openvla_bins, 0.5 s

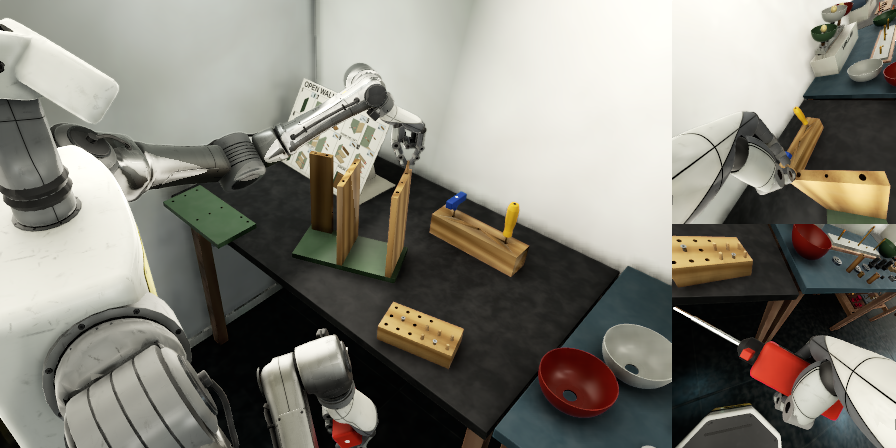R 3 388 984, -39 69 61, 92 36 18, 0, tips 17 40 129, 24 57 132, 6 49 131, -11 58 130. L 180 -160 1310, 5 83 56, -98 13 -11, 0, tips 17 -41 134, 17 -61 135, 7 -48 74, -10 -45 65. Base. Camera 1736, 0 -79 -61

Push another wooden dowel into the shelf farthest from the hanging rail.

128 128 128 128 128 128 0 128 128 128 128 128 128 128 128 128 128 128 128 126 131 126 132 132 122 0 128 128 128 128 128 128 128 128 128 128 128 128 128 128 128
